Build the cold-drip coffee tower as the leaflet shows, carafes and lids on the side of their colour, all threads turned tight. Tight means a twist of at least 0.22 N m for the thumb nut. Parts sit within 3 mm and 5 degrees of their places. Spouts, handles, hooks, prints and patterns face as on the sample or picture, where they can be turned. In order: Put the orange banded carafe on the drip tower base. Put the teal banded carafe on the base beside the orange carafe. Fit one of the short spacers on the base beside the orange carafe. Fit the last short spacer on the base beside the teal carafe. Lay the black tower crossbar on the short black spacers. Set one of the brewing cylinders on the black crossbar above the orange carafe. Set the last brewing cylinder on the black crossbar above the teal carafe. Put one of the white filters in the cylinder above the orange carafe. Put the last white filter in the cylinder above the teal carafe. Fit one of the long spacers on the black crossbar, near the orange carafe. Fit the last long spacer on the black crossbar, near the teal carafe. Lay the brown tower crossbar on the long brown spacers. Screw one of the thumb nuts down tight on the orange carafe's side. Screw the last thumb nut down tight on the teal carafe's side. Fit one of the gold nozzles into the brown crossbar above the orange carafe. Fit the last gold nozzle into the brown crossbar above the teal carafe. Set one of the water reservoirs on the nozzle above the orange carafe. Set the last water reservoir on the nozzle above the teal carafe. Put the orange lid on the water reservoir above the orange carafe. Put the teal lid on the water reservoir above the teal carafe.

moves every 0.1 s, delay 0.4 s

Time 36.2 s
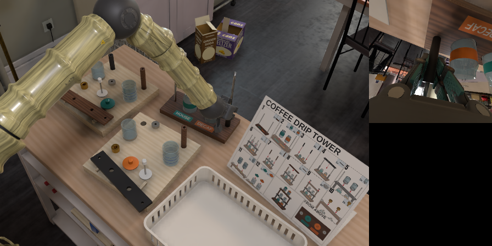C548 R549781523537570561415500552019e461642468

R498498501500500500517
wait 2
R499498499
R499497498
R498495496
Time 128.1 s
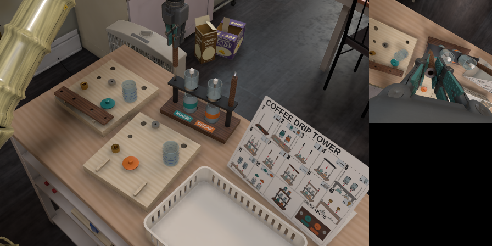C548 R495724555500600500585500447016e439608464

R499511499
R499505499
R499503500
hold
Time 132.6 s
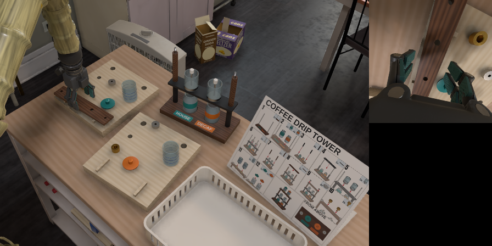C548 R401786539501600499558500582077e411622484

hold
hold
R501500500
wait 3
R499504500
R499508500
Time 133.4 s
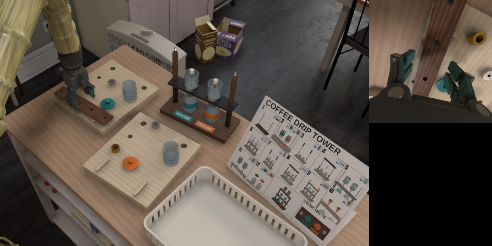C548 R401786539501600499558500582077e411622484

R500514500
R500516500
R500513499
R500506499500500500463
hold
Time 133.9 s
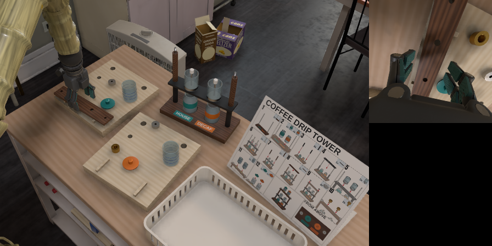C548 R401787539501600499558500582077e411623485

hold
hold
hold
hold
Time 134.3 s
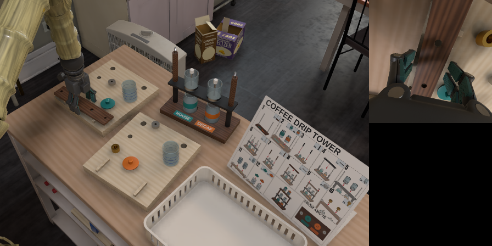C548 R401793539501600499558500582077e411627487

R500499500
R500497500
R500493500
R505484499
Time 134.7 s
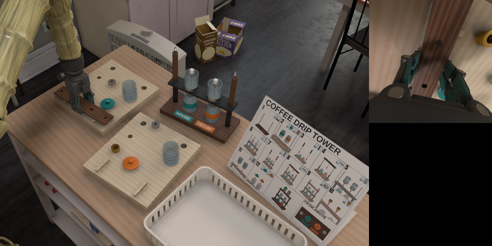C548 R401793539501600499558500582054e411627487

R512474498
R525465496
R538462493
R548463491
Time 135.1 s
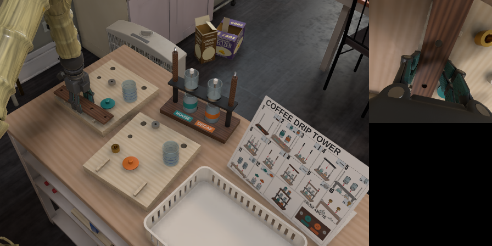C548 R402791539501600499558500582054e411626487

R553464490500499500500
R554465490
R555466490500499500500
R554467490
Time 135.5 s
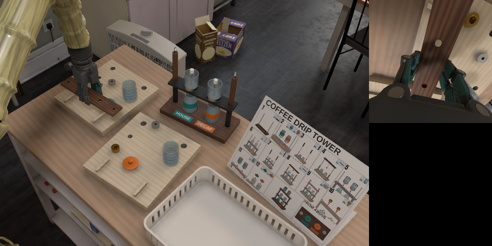C548 R415776537501600500558500582054e420616478

R555467491500499499500
R555467490499499499500
R555467490499499500500
R555466491500499500500
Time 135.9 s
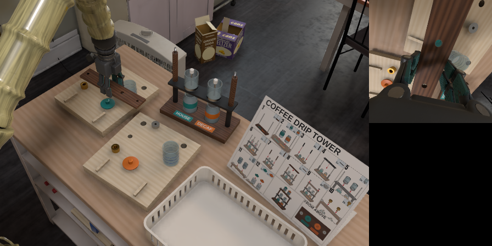C548 R438761533500600500557500583054e438608464

R556467491500499499500
R555467493500499499500
R554468495
R555468498500499500500
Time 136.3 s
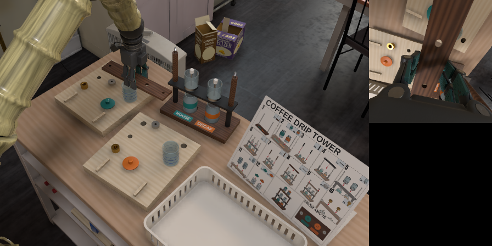C548 R463747529500600499555501583054e452603448

R556470501
R555473507500499499500
R553476514
R547484521
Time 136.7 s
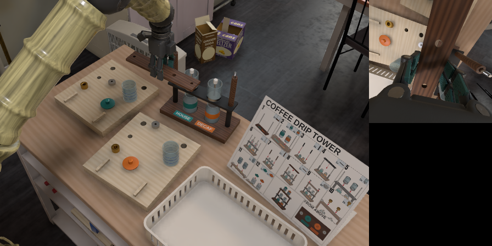C548 R487732527500600500554500584054e463602435

R539493523500499499500
R526504519
R514512512
R504512505
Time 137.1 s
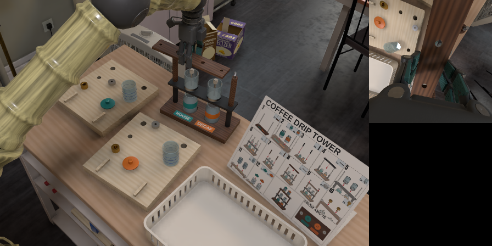C548 R511721531499600500553501585054e471607431

R499508501
R498504500
R498502500
hold
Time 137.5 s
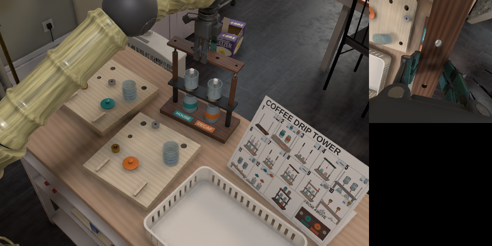C548 R522724538500600499552501585054e474617438

R499500500
hold
hold
hold
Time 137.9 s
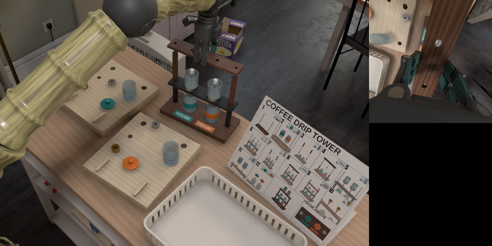C548 R522726538500600500552500585054e474619439

hold
hold
R498499500
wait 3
R500500500
R500502500
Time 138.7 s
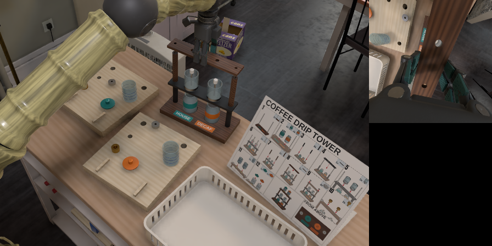C548 R522726538500600500552500585054e474619439

R499504500
R499505500
R499505499
R499504499
R499504500
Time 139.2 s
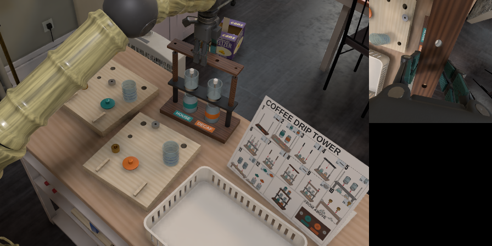C548 R522726538500600500552500585054e474619439

R499505500
R499505500
R499504500
R499504500
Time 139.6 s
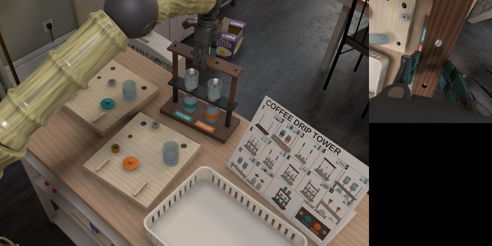C548 R522729538500600500552500585054e475620440

R499504500
R499504500
R499504500
R499503500
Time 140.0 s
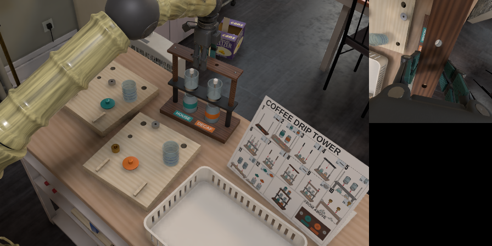C548 R522731538500600500552500585054e475621440

hold
hold
R499500500500500500516
R499499500
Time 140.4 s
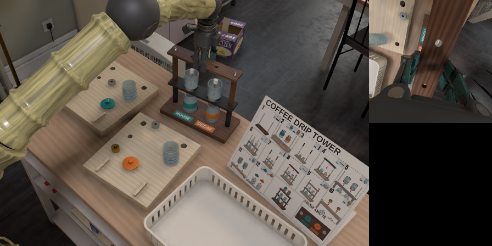C548 R522734538500600500552500585054e475622441

hold
hold
R499497500
R499493500
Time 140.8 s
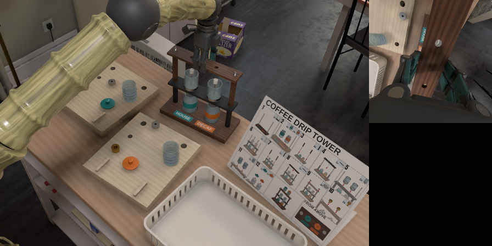C548 R522734538500600500552500585064e475622441

R498483499
R495475497
R481471492
R466475485499500500482
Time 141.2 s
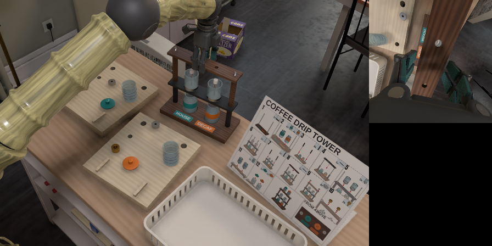C548 R522733538500600500552500585071e475622441

R454488479499498500500
R450505476500497500500
R454525478500497500500
R461542482499497501500e498498501
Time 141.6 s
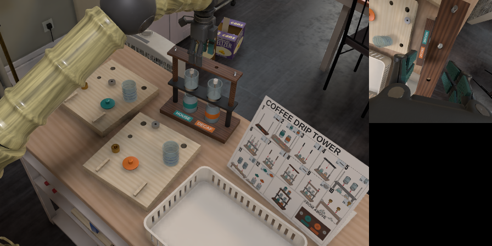C548 R516723535500600500552500585071e473615437

R468553486499497501500e502509510
R474557488500496501500
R476559489500496500500
R478559490500497500500
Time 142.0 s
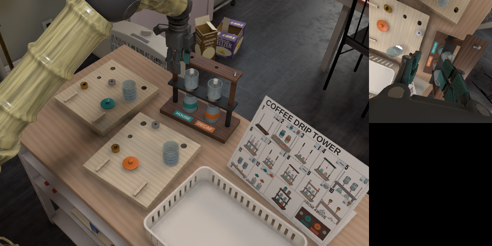C548 R497729525501600500549500587052e468603430

R479558491500497500500
R482557492500497500500
R485551492
R488544493501499500500
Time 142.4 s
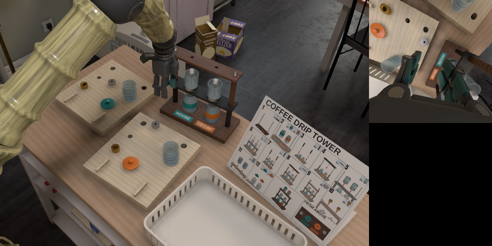C548 R486754520501600499544500590053e468609437

R491533496501499500500
R495522498
R498512499
R499505499
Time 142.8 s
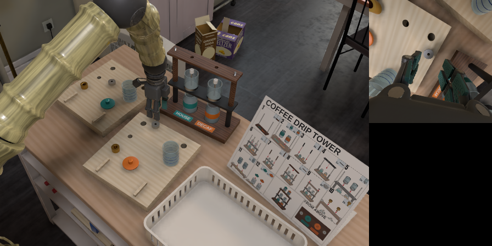C548 R478778517501600499541501591052e467620449

R500501500
hold
hold
R499503500
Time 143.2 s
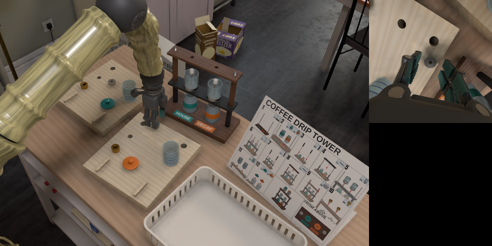C548 R477787516501600499540500592053e467627454

R499508500
R500513500
R500515500
R499512500
R499506500500500500468
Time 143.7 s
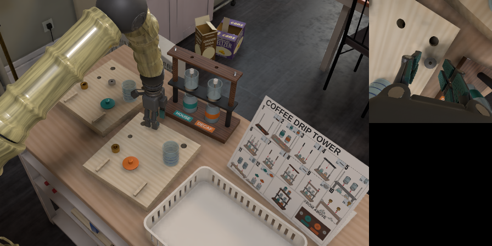C548 R476788516501600500540500592052e467627454

hold
hold
hold
R500499500
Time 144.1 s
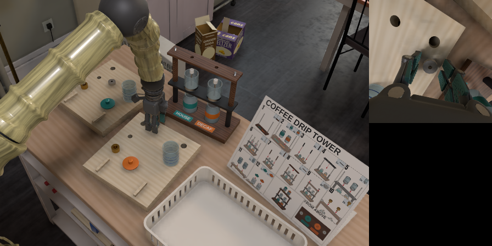C548 R477794516500600499540500592053e468632457

hold
hold
R499497500
R499493500
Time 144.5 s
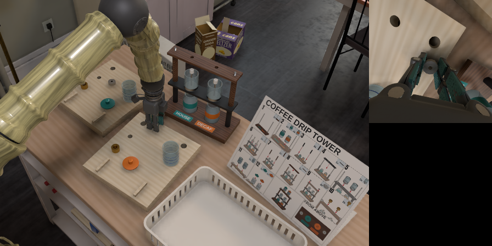C548 R477794516500600500540500592029e468632457

R502484499
R505473498
R513461497500497500500
R522453495500494500500
R530450493499488500500
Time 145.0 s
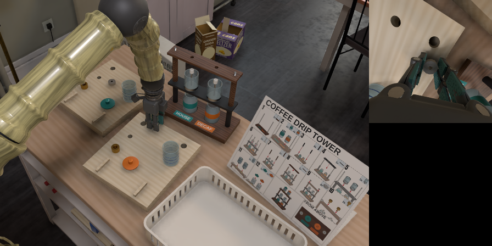C548 R477793516500600500540500592029e467631457

R536449492499482500500
R539451492500479500500
R540453492500477500500
R541454492500477500500
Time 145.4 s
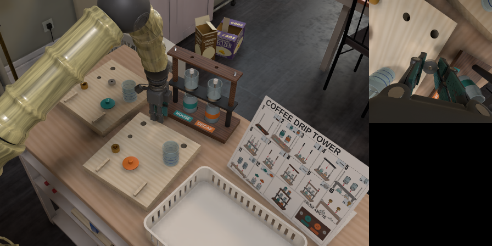C548 R482777515501600500536500593029e471621446

R542454493499476500500
R543456494499476499500
R544456497500477499500
R545458500500477500500
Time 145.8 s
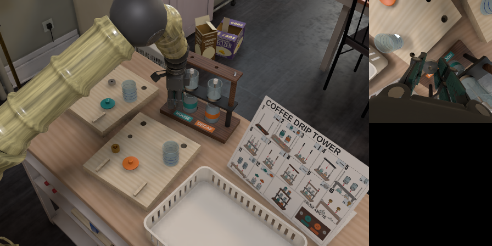C548 R499756511500600500506500600029e481616426

R545460505500477500500
R545465512500479499500
R543471520500483499500
R537482524499489499500
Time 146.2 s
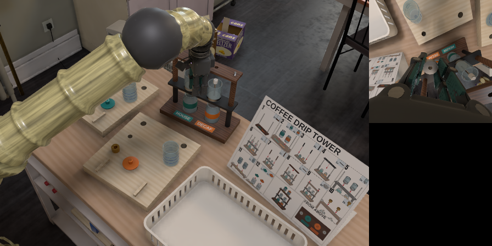C548 R518736509500600500471500596029e488617410

R529492523500494499500
R520503517500497499500
R511511509
R503512504
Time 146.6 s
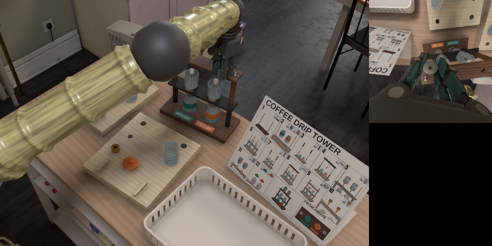C548 R538720514499600500443500582029e492623411

R499508502501500499500e503506500
R498504501
R498502500
hold
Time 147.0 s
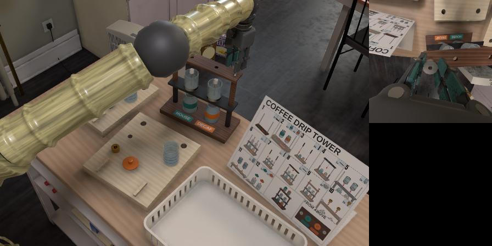C548 R548721521499600499438501578029e491630421

hold
hold
hold
R499501500
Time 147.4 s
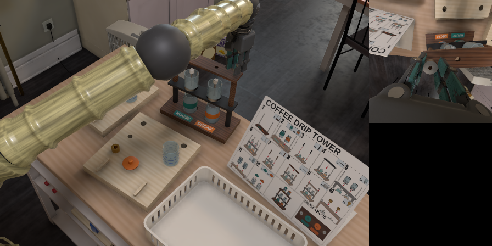C548 R548723521500600500438500578029e492632421

R499503500
R498505500
R498505500
R499504499
R499504500
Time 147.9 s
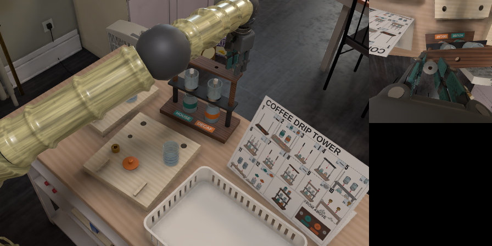C548 R548724521500600500438500578029e492632421

R499505500
R499504500
R499501500
hold
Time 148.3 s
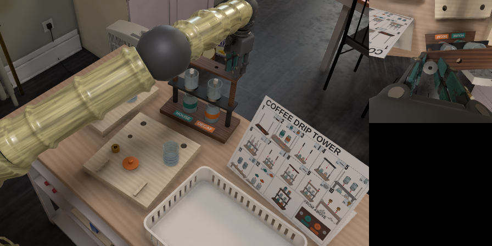C548 R548726521500600500438500578029e492633421

hold
hold
R499499501500522500500
R499499501500545500500
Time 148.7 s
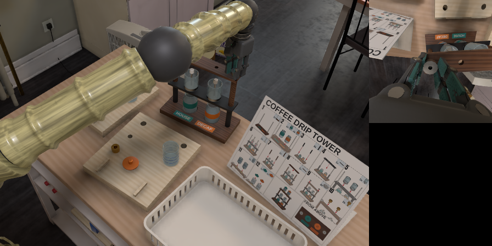C548 R548728521500600500438500578029e493634421

R499499501500553500500
R499499501500554500500
R499499500500555500500
R499499500500556500500e490491512
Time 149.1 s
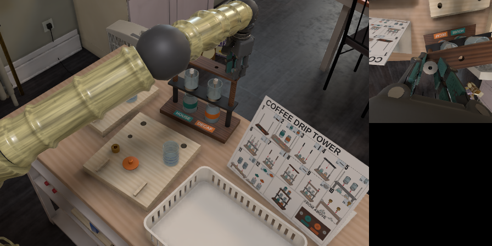C548 R548728521500600500457500590029e492633422

R499499500500556500500
R499499500500556500500
R499500500500556500500
R499499500500556500500
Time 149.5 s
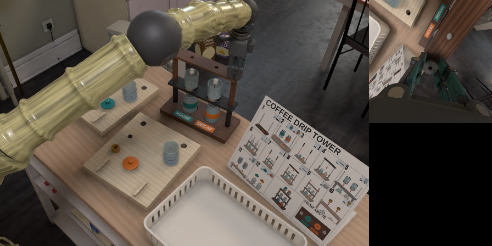C548 R548728521500600500537500593029e487628427

R499499500500556500500
R499499500500557500500
R499499500500558500500
R498499499500560500500
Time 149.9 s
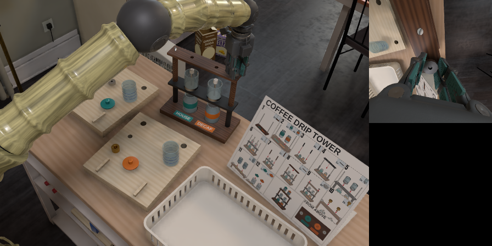C548 R548728522500600500594500533029e481624433

R498499499500559500500
R498499499500559500500e485497518
R498499500500558500500
R498499500500558500500
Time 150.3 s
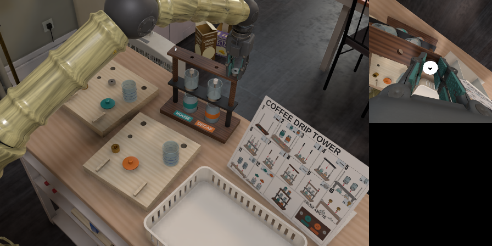C548 R548728522500600500586500449029e474621441

R498499500500558500500
R498499500500560500500
R498499500500559499500
R498499500500559499500
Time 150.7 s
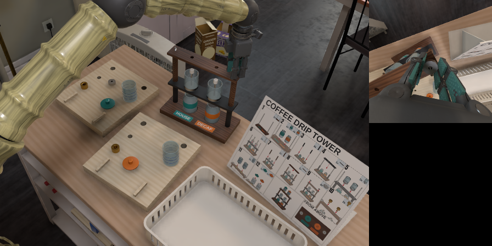C548 R548728522499600500514500401029e467620449

R498499500500560500500
R498499500500559499500
R498499500500559499500
R498499501500557500500
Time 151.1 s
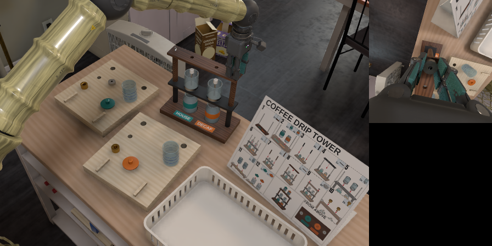C548 R548728521499600500432499427029e459621458

R499499501500556499500
R499499500500557499500e482516522
R499499500500551500500e477527529
R499499501500530499500
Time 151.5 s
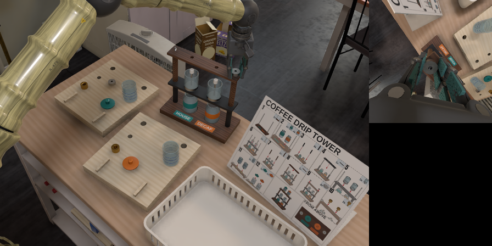C548 R548728521499600500400499507029e452625467

R499499501500509499500
R499499499500501500500
hold
hold
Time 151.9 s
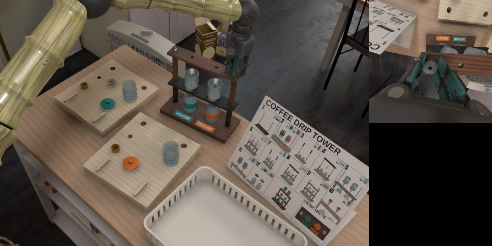C548 R548729522499600500433500574029e443632476

R498499499500477500511e501496497
R498499499500454500500
R498499499499446500500
R499498499499445500500
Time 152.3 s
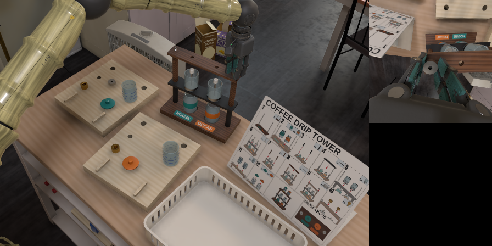C548 R548729522500600500436500577029e442634478

R500499500500444500500
R500499500500444500500
R500499499500444500500
R499499499500444500500
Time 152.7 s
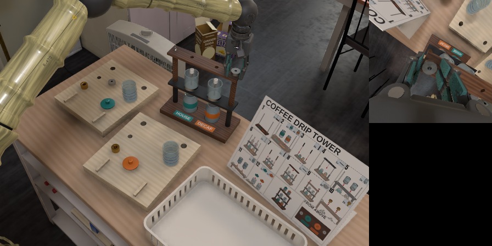C548 R547728522500600499403500523040e445631475

R499499500500443500500e514491484
R499499500500443500500
R499499500500443500500
R500499500500443500500
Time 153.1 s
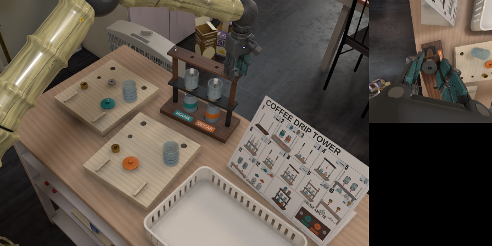C548 R548728522500600500419500442040e450625468

R500500500499444500500
R499499500499443500500
R499499501500444501500
R499499500500444501500
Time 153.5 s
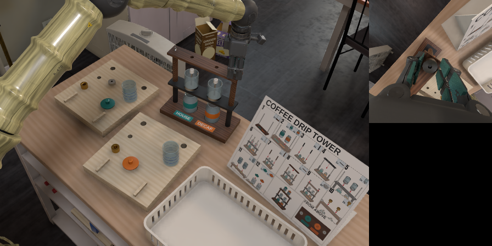C548 R548728522500600500491500400040e457621460

R499499499500443500500
R499499500500443500500
R499499500500443500500
R499499501500444500500
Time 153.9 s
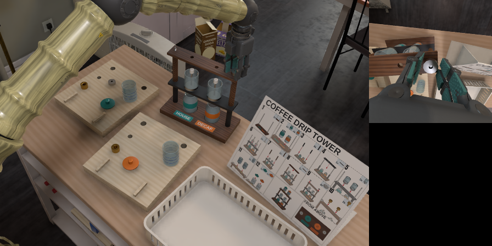C548 R548728522500600499570500428040e465620452

R499500500500443500500
R499500500500443500500
R499499500500444500500
R499499500500444500500
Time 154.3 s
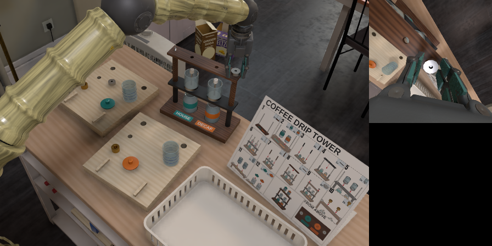C548 R548728522500600499600500506040e472620443

R498499500500443500500
R498500500500444500500
R499499500500443500500
R499499500500443501500
